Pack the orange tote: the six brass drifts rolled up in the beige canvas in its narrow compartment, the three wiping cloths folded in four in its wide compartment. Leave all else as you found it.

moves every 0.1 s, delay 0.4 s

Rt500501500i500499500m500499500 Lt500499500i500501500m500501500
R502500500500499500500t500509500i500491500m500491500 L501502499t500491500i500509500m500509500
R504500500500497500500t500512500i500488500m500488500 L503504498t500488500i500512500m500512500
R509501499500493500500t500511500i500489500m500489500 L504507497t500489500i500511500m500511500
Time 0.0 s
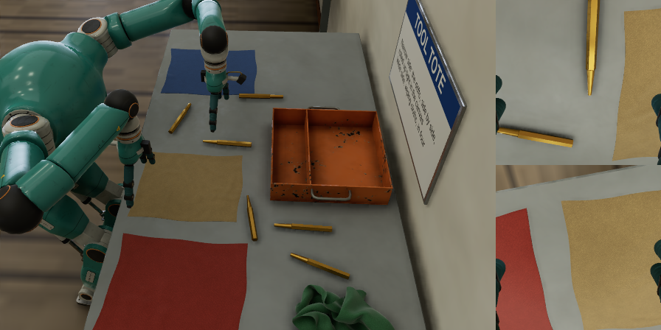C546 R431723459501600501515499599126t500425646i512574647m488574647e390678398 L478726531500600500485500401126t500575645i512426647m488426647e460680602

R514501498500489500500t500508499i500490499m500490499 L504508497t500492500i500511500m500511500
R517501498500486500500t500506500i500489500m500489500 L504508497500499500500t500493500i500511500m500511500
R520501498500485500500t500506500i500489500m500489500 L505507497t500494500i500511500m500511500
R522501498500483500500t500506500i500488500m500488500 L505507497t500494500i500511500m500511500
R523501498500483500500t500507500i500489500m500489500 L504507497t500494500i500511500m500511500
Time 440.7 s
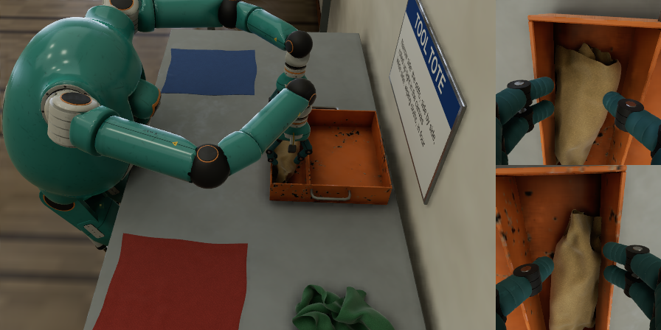C546 R526732486493599507400493503043t500469646i512529647m488530647e479681429 L529732533492599493600507495043t500531645i512470647m488470647e487683594

R500492489498500498500 L500491510
R500494492498500498500 L500494507501500499500
R500496494 L500496505501500499500
R500498497 L500498503501500499500
hold
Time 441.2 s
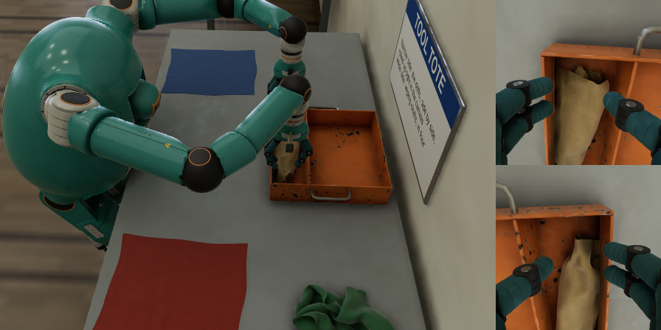C546 R525725477499600501400498504044t500469646i512530647m488530647e476677422 L529725541499600499600501496044t500531645i512470647m488470647e485678601

hold
hold
L499500498t500508500i500492500m500492500
L498500497t500517500i500483500m500484500
L498500495t500524500i500476500m500477500
L497501494500500499500t500525500i500473500m500473500
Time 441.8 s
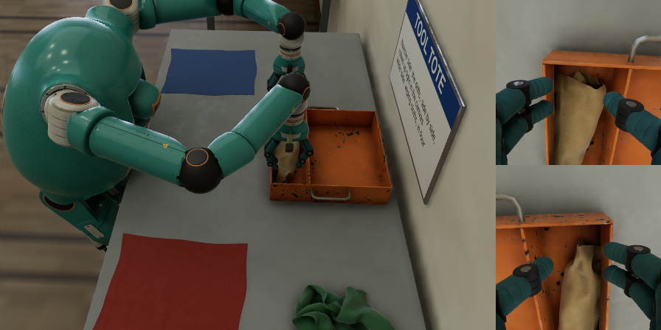C546 R525724475500600500400500504044t500469646i512530647m488530647e475676420 L529724544500600500600500496044t500531645i512470647m488470647e485676603

L497501493t500527500i500473500m500475500
L497501492500500499500i500480499m500480499
L497501492m500487499
L497501493500500499500t500506499i500496499
L497500493t500503500m500498500
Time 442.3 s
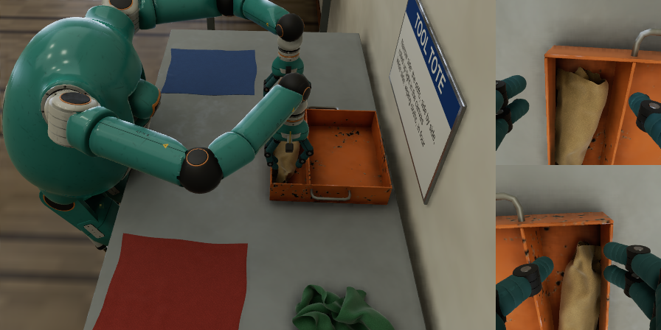C546 R525724475500600500400500504044t500469646i512530647m488530647e475676421 L528724541501600500600499496099t500558646i512442648m488443648e485677602

L497500492500500499500i500499500
L497501492
L497501492500500499500
L497501492
L497501492500500499500
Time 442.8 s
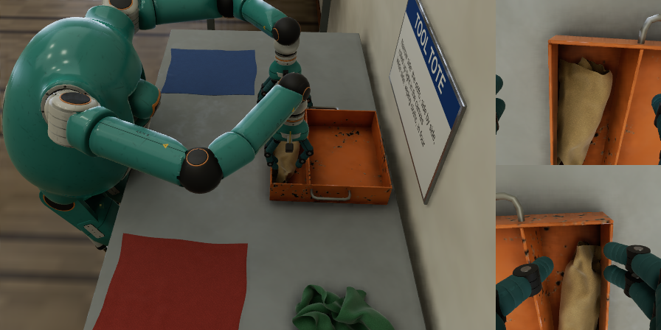C546 R525724475500600500400500504044t500469646i512530647m488530647e475676421 L526724537502600500600498496126t500575646i512427646m488426646e485677600

L497501493
L497501493
L497502493
L497503493500500499500
L498504494
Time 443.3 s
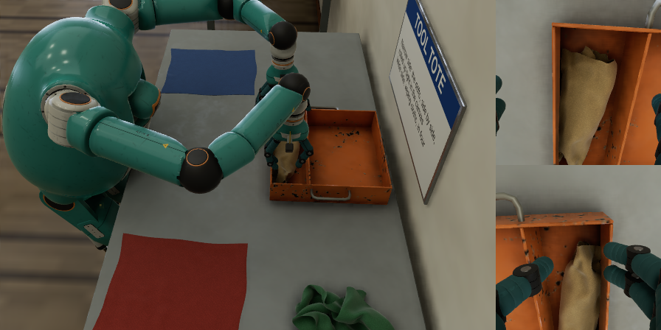C546 R525724475500600500400500504044t500469646i512530647m488530647e475676421 L525725533504600500600496496126t500575646i512426647m488426647e486677598

L498504494
L498504494
L498505494
L498506494
L498506494
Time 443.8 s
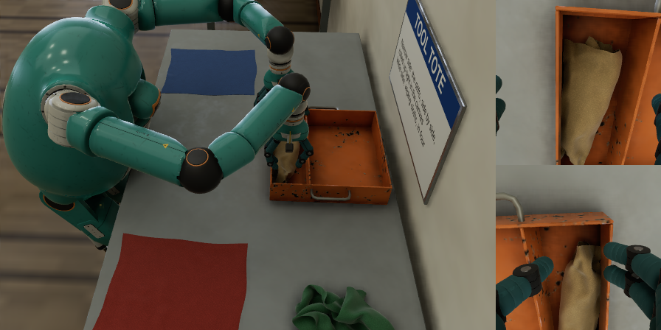C546 R525724475500600500400500504044t500469646i512530647m488530647e475676421 L523726530505600500600495496126t500575646i512426647m488426647e487678595

L499505495
L499505496
L499505496
L499504496
L499503497
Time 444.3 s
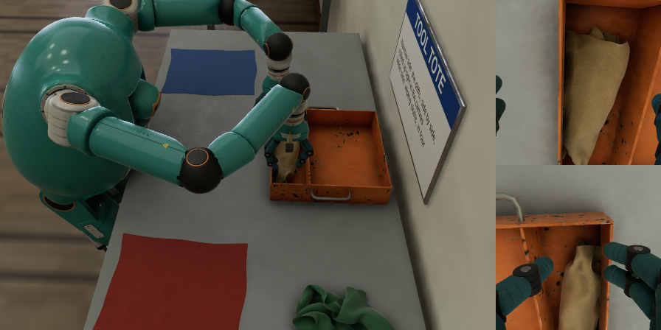C546 R525724475500600500400500504044t500469646i512530647m488530647e475676421 L522729526505600500600495496126t500575646i512426647m488426647e487679593

L500502498
L500502499
hold
hold
hold
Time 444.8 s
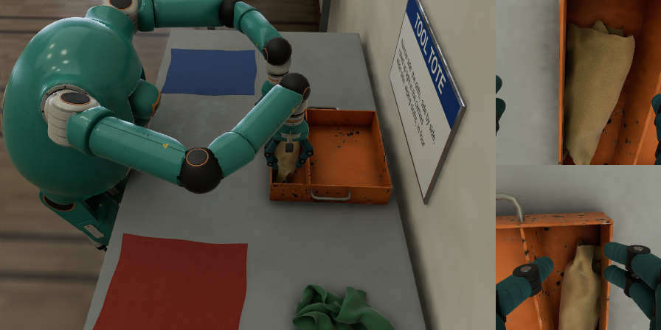C546 R525724475500600500400500504044t500469646i512530647m488530647e475676421 L522731524505600500600495496126t500575646i512426647m488426647e487681592

L499501499
L499503497
L498506494500500501500
L498508493
L498510495500500501500
L499511497500500501500
L499511498
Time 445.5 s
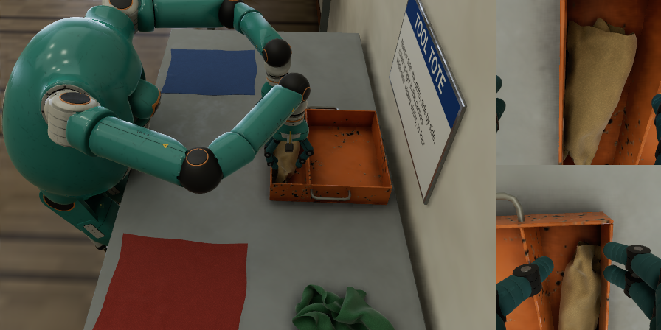C546 R525724475500600500400500504044t500469646i512530647m488530647e475676421 L522732524505600500600495496126t500575646i512426647m488426647e488681591

L500512499
L500512500500500501500
L500513500
L500512500
L500512500
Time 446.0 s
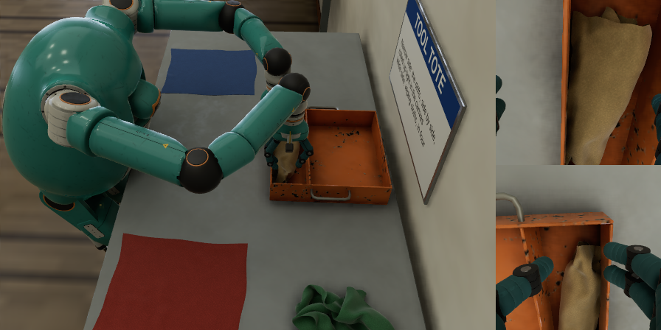C546 R525724475500600500400500504044t500469646i512530647m488530647e475676421 L521737521503600500600497496126t500575646i512426647m488426647e488684589

L500510500
L500508500
L500506500
L500505500
L500503500
